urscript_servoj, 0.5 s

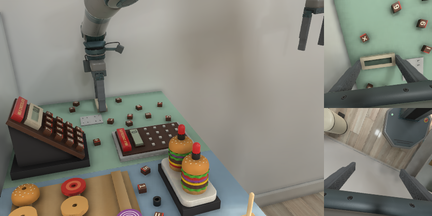R joints 96 -24 144 144 -47 -57 -131, 317 -307 201, 0 0 -100, 0 100 0, 128. L joints 56 36 -82 50 -103 63 -93, 676 420 21, 0 0 -100, -95 31 0, 97. Torso joints 946. Base. Camera -257 807 460, 74 -52 -43, -58 -81 0
servoj([1.6842, -0.4109, 2.5134, 2.5169, -0.8254, -1.0027, -2.2820]) # right
rq_move(0) # right
servoj([0.9809, 0.6292, -1.4348, 0.8676, -1.8052, 1.0940, -1.6214]) # left
rq_move(63) # left
set_torso([0.946])
set_base([0.000, 0.000, 0.0000])

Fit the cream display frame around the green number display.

servoj([1.6839, -0.4116, 2.5134, 2.5189, -0.8236, -1.0044, -2.2834]) # right
servoj([0.9907, 0.8338, -1.4568, 1.2699, -1.8628, 1.1565, -1.4074]) # left
rq_move(83) # left
set_base([0.000, 0.000, -0.0001])
